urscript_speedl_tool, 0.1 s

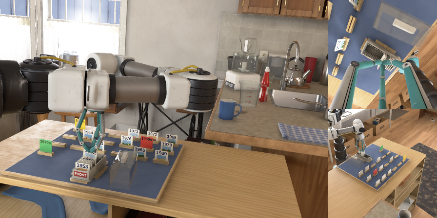R -213 462 1094, -9 100 3, -21 1 -98, 0, tips 0 -8 199, 4 3 199, -4 3 199. Base. Camera 561, 2 27 96, 100 -8 0

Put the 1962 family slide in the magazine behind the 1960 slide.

speedl(in_tool([0.006, -0.008, 0.027, 0.04, 0.07, -0.01]), a=5)
rq_move(243)
set_thumb([0.000, 0.000, 0.000])
set_index([0.000, 0.000, 0.000])
set_middle([0.000, 0.000, 0.000])
set_base([0.000, 0.000, 0.00])
